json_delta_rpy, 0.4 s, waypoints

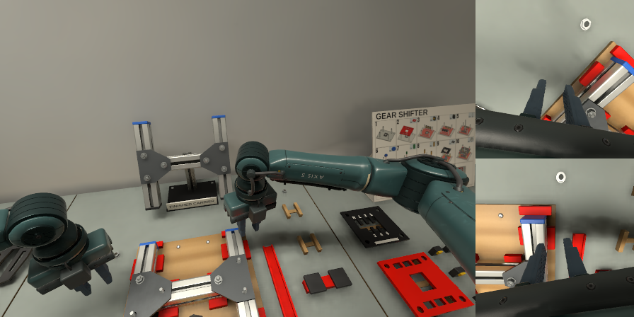R 417 -101 939, -1 0 -100, 24 -97 -1, 28. L 357 236 924, 0 0 -100, 41 -91 0, 28. Base. Camera 115 -16 1383, 79 -15 -59, -18 -98 0

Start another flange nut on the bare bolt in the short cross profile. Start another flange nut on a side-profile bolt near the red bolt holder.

{"right": {"position": {"x": 85.2, "y": -82.0, "z": -20.6}, "rotation": {"roll": -0.2, "pitch": -0.4, "yaw": 42.7}}, "left": {"position": {"x": 51.5, "y": 16.3, "z": -18.2}, "rotation": {"roll": -0.1, "pitch": 0.1, "yaw": 48.1}}, "base": {"forward": 0.1, "left": -0.1, "turn_left": 0.0}}
